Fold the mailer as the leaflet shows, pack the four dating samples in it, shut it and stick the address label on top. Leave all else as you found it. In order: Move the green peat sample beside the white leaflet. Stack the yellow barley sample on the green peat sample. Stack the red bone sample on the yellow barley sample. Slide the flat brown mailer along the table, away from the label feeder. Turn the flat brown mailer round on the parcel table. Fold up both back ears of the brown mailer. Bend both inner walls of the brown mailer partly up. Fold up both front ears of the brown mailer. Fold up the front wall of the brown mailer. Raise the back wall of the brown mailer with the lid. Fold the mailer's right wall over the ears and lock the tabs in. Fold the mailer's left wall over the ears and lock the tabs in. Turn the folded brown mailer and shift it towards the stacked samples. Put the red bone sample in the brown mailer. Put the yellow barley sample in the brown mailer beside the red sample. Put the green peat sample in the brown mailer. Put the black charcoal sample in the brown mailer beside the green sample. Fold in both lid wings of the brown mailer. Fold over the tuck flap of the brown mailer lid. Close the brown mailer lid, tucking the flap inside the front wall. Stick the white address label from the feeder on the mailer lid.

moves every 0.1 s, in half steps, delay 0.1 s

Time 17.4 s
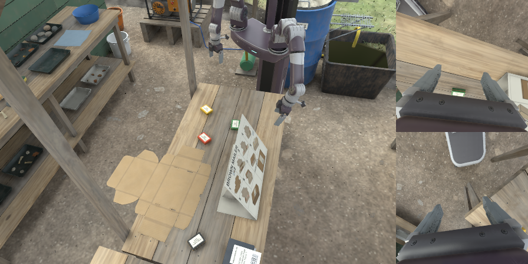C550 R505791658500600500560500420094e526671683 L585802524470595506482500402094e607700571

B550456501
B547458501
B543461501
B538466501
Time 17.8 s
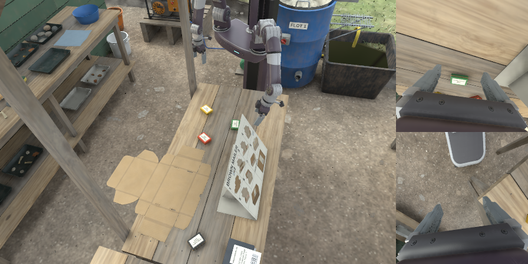C550 R477791659500600500561500420094e497671685 L558802526470595506483500402094e579700573

B533471501
B527476501
B521481500
B515487500
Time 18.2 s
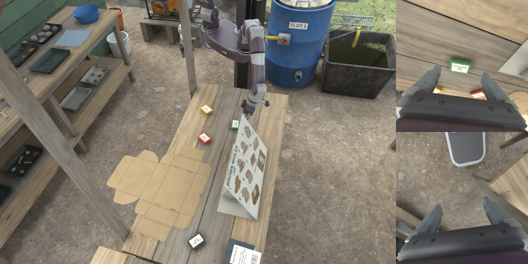C550 R459790661500600500561500421094e478671686 L540802528470595505483500401094e560700575

B507494500
hold
hold
R481492531 B500500500
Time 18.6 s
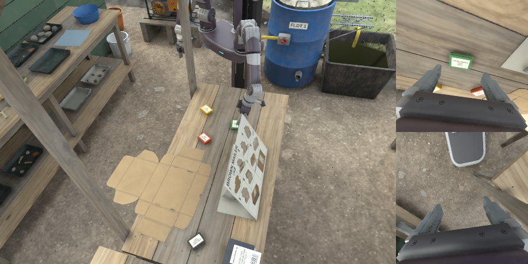C550 R455790661500600500561500421094e473671687 L537802528470595505483500401094e554700575

R450488562497500501500
R431484585
R424482597498500504500
R430480594
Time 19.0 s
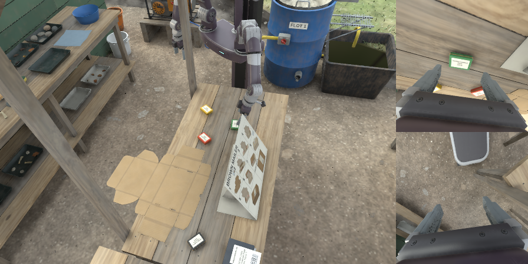C550 R444788674500600498561498421094e469669694 L536802528470595505483500401094e554700575

R440482584
R452486567502500505500
R462490548
R478494527
